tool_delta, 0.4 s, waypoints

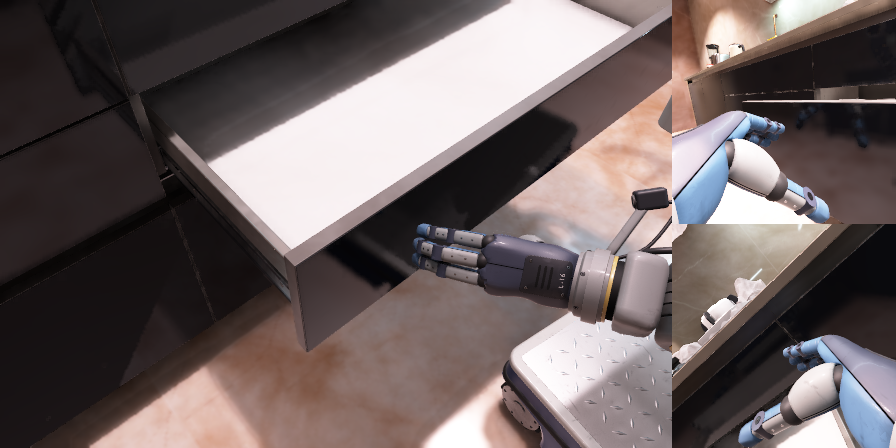R 502 255 909, -98 -1 -21, -21 9 97, 81, tips 13 -10 103, 18 89 104, 3 90 105, -11 90 102. L 122 448 352, -41 57 71, 90 40 20, 81, tips 13 10 103, 18 -89 104, 3 -89 105, -11 -90 102. Camera 1024, -2 77 64, 100 3 0

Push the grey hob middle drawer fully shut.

R500500500500500500500 L500503503500497501500
